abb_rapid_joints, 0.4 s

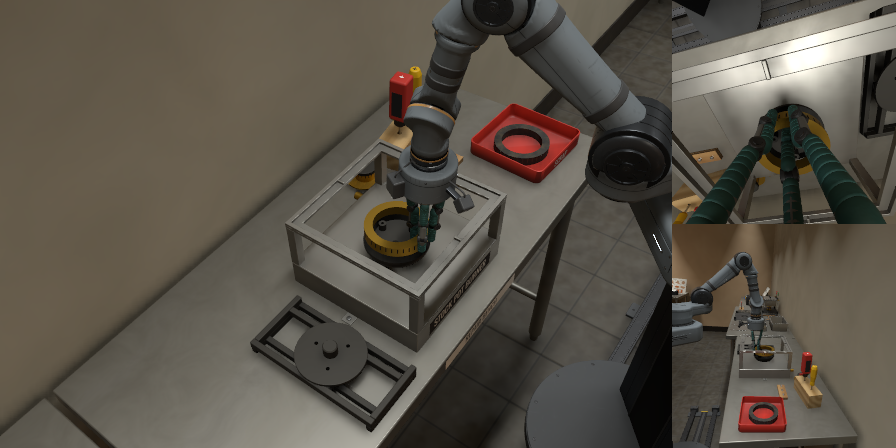R joints -16 41 39 128 -4 13 -17, 487 -88 123, 3 -2 -100, 18 98 -1, 21. Torso joints 859. Base. Camera 609 791 1087, 3 -69 -72, -100 3 -7
MoveAbsJ [-16.0,41.2,39.1,127.7,-4.5,13.2,-17.1], vmax, fine, tool0;
g_MoveTo 21.2;
Set_torso [859.5];
Set_base [0.0,0.0,0.0];

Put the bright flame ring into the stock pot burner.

MoveAbsJ [-16.6,42.0,41.9,127.6,-4.5,9.4,-15.5], vmax, fine, tool0;
g_MoveTo 9.4;
